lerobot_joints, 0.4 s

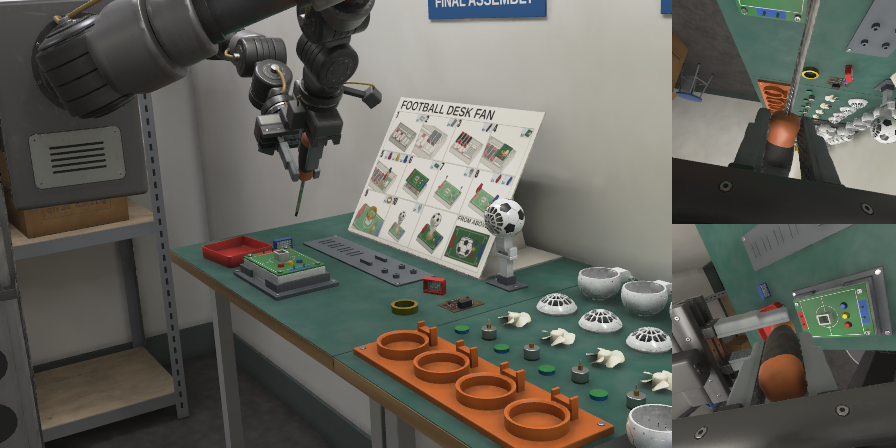R joints 113 27 -113 127 -32 3 11, 422 -20 224, 1 59 -81, 0 -81 -59, 29. L joints 93 35 -102 126 -30 -3 86, 422 8 192, 0 -77 -64, 100 0 1, 27. Torso joints 725. Base. Camera -32 -1339 469, 34 91 -25, 93 -37 -6
{"right_j1.pos": 112.8, "right_j2.pos": 27.4, "right_j3.pos": -113.3, "right_j4.pos": 126.5, "right_j5.pos": -32.2, "right_j6.pos": 2.7, "right_j7.pos": 10.8, "right_grip.pos": 26, "left_j1.pos": 92.5, "left_j2.pos": 35.4, "left_j3.pos": -102.3, "left_j4.pos": 125.6, "left_j5.pos": -29.8, "left_j6.pos": -2.7, "left_j7.pos": 85.8, "left_grip.pos": 24, "t1.pos": 725.0, "forward.pos": 0.0, "left.pos": 0.0, "turn_left.pos": 0.0}

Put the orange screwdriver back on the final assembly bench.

{"right_j1.pos": 112.7, "right_j2.pos": 27.4, "right_j3.pos": -113.3, "right_j4.pos": 126.5, "right_j5.pos": -32.2, "right_j6.pos": 2.7, "right_j7.pos": 10.8, "right_grip.pos": 44, "left_j1.pos": 92.5, "left_j2.pos": 35.5, "left_j3.pos": -102.3, "left_j4.pos": 125.6, "left_j5.pos": -29.8, "left_j6.pos": -2.7, "left_j7.pos": 85.7, "left_grip.pos": 15, "t1.pos": 725.0, "forward.pos": 0.0, "left.pos": 0.0, "turn_left.pos": 0.0}
